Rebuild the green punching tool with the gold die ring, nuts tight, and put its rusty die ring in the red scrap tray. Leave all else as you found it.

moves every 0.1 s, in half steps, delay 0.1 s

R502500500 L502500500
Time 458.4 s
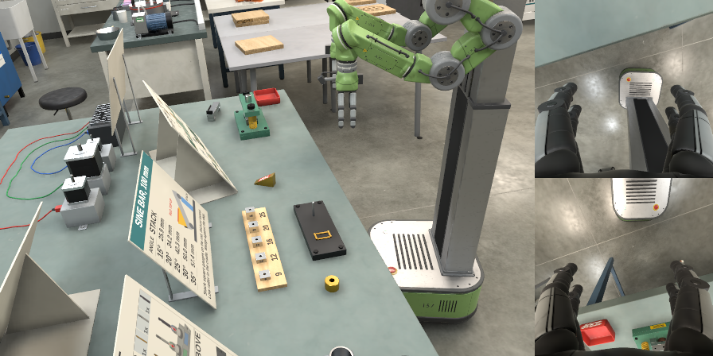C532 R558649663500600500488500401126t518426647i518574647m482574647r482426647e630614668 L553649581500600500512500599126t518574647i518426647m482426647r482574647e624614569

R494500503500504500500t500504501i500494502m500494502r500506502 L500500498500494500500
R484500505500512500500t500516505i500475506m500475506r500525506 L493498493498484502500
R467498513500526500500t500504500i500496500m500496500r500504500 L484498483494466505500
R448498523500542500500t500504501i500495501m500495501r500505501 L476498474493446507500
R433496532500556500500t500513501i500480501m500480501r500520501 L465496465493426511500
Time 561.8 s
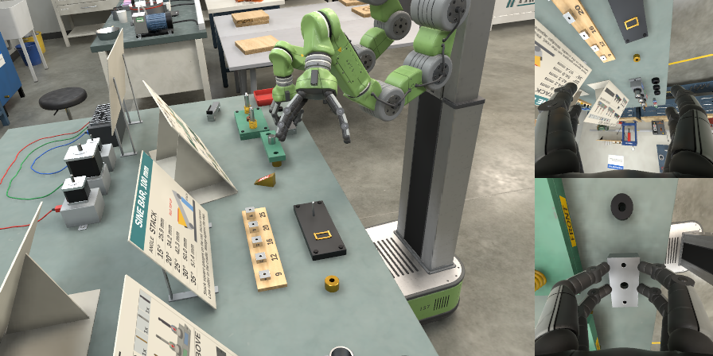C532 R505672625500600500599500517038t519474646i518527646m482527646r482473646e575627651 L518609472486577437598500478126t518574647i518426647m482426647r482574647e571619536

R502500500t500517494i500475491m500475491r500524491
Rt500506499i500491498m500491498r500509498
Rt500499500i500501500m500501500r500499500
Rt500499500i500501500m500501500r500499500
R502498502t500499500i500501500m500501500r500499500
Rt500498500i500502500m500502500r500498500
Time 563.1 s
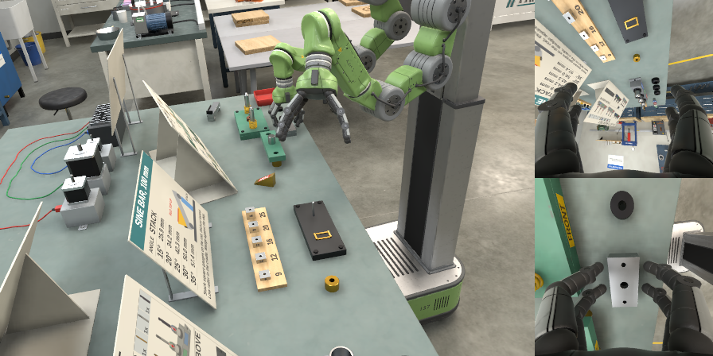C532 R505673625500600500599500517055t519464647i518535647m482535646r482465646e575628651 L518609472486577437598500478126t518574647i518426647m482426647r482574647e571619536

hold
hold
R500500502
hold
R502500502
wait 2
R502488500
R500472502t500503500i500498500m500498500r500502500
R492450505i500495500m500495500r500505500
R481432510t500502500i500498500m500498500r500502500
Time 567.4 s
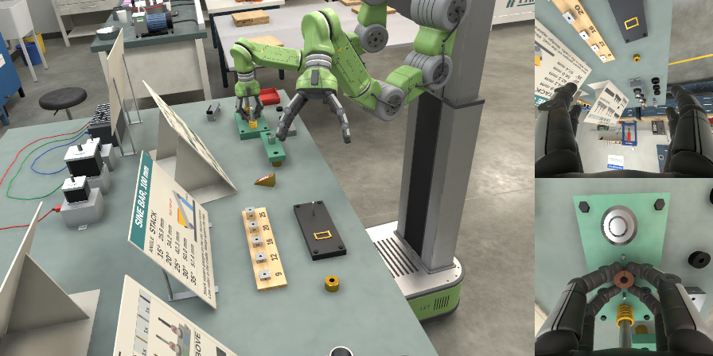C532 R470670638500600500599500517004t519491646i518511646m482512646r482488646e546621649 L518609472486577437598500478126t518574647i518426647m482426647r482574647e571619536

hold
R504490502
R504476502
R502452502
R502432502500502500500
R505416512500508500500
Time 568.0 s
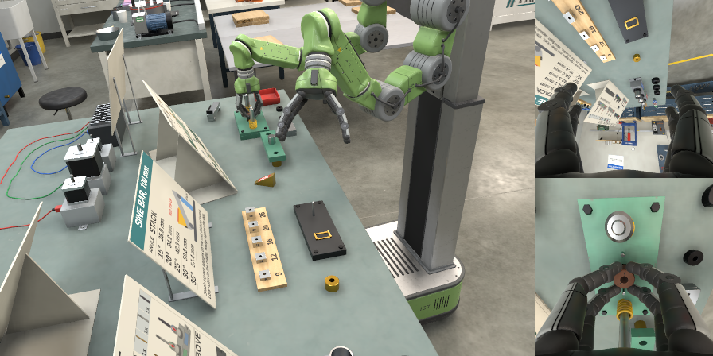C532 R470665638500600500599500517004t519491646i518511646m482512646r482488646e546618649 L517609472486577437598500478126t518574647i518426647m482426647r482574647e571619536

R508412523500516500500
R512428545500532498500
R516450567500546498500e508458523 Le498502500
R522472584500558498500
R525486596500566500500
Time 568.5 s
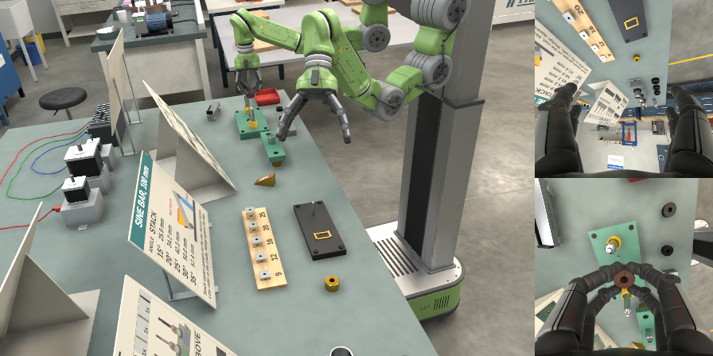C532 R472646647500600500600500493004t519491646i518511646m482512646r482488646e546607652 L518609472486577437598500478126t518574647i518426647m482426647r482574647e571619536

R527496600500570500500
R525498600502572498500
R525502598502570498500
R525506596500570500500
R527520596500570500500e505516532
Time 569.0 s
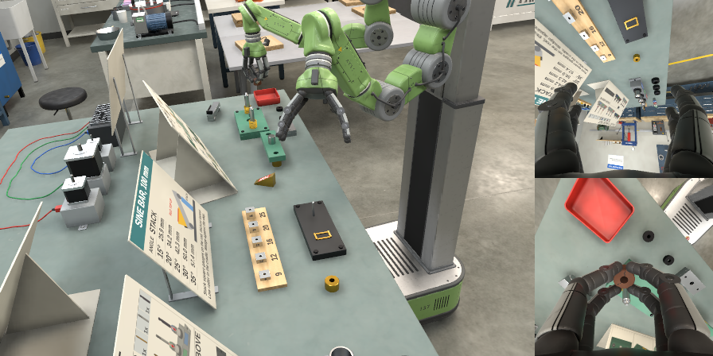C532 R479645674500600500575500434004t519491646i518511646m482512646r482488646e550608661 L518609472486577437598500478126t518574647i518426647m482426647r482574647e571619536

R526534594502568498500e507516530
R524544584502560498500e508516525
R518544571502550500500e508518521
R514532547502532502500e503520514 Le498498498
R508516525502518502500t499505498i500492497r500508497
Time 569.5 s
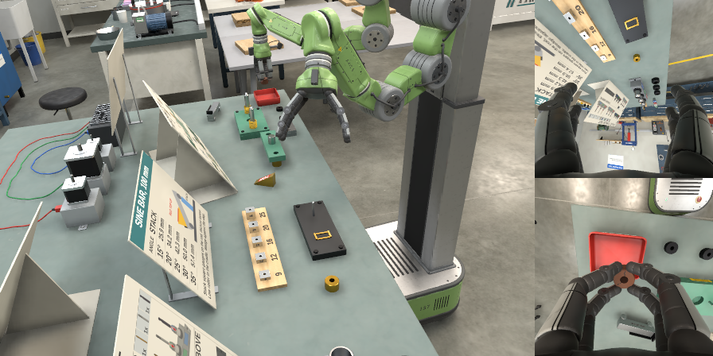C532 R485654698500600499525499403004t519491646i518511646m482512646r482489646e553613669 L518609472486577437598500478126t518574647i518426647m482426647r482574647e570620536

R505504510
R504498502500502500500
hold
R502498500
R502500500
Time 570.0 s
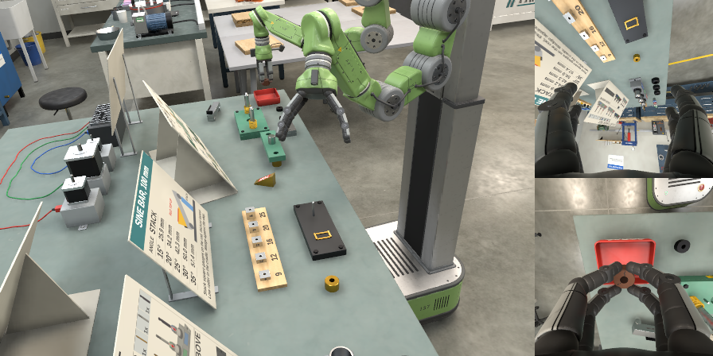C532 R486657701500600500517500401004t519491646i518511646m482512646r482488646e553615670 L518609472486577437598500478126t518574647i518426647m482426647r482574647e570620536

R502510498
R502522496
R502542496
R502558498
R502556498
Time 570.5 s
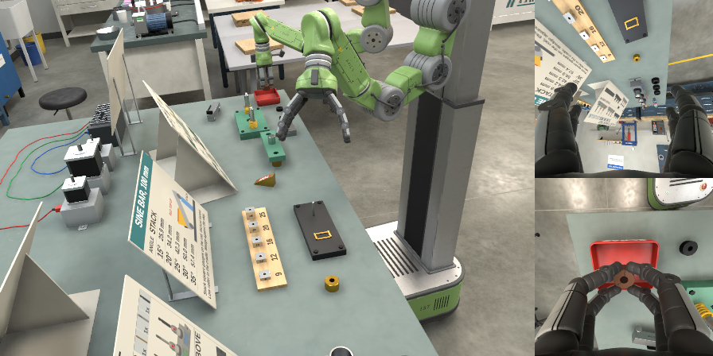C532 R486664701500600500517500402004t519491646i518511646m482512646r482488646e553618669 L518609472486577437598500478126t518574647i518426647m482426647r482574647e570620536

R502544500
R502530500
R502516500
R502506500
R504502500t500504498i500494497m500494498r500506498
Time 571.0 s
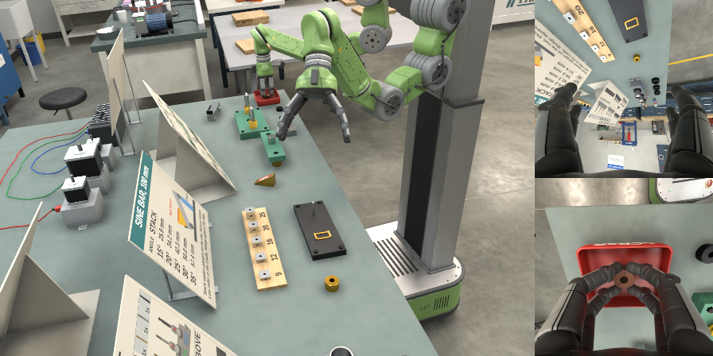C532 R485673701500600500517500402004t519491646i518511646m482512646r482488646e554624669 L518609472486577437598500478126t518574647i518426647m482426647r482574647e570620536

Rt500501499i500498499m500498499r500502499
Rt500499500i500501500m500501500r500499500
Rt500499500i500501500m500501500r500499500
Rt500498500i500502500m500502500r500498500
Rt500497500i500503500m500502500r500498500
Rt499492500i500506500m500506500r500494500
Rt499488500i500510500m500510500r500490500
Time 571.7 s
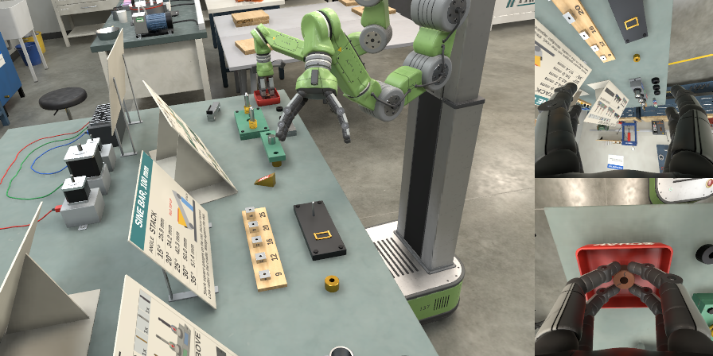C532 R486674701500600500517500402009t519488646i518513646m482515646r482486646e555625669 L518609472486577437598500478126t518574647i518426647m482426647r482574647e570620536

Rt499492500i500507500
Ri500504501m500504501r500497501
Rm500499501
hold
Rr500501500
